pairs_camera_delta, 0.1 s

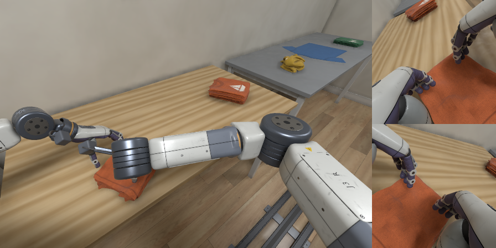R -148 131 519, -21 71 67, 10 -66 74, 82, tips 15 -1 125, 21 96 126, 4 97 125, -12 95 122, -27 96 107. L -258 103 552, 18 81 56, -60 54 -59, 83, tips 15 2 125, 21 -95 126, 4 -97 125, -12 -96 122, -28 -96 107. Base. Camera 512, 0 -75 -66

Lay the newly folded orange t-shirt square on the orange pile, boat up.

R: position x=+10 y=-17 z=+16 rotation rx=+1.0 ry=+0.1 rz=-1.6 grip=-10 thumb thumb_x=+0 thumb_y=+3 thumb_z=+0 index index_x=+0 index_y=-7 index_z=+0 middle middle_x=+0 middle_y=-8 middle_z=+0 ring ring_x=+0 ring_y=-5 ring_z=+0 little little_x=+0 little_y=-5 little_z=+2 | L: position x=+8 y=-17 z=+16 rotation rx=+1.3 ry=+0.4 rz=+1.0 grip=-16 thumb thumb_x=+0 thumb_y=-12 thumb_z=+1 index index_x=+0 index_y=+7 index_z=+0 middle middle_x=+0 middle_y=+7 middle_z=+0 ring ring_x=+0 ring_y=+4 ring_z=+0 little little_x=+0 little_y=+4 little_z=+2 | base forward=+0 left=+0 turn_left=+0.0
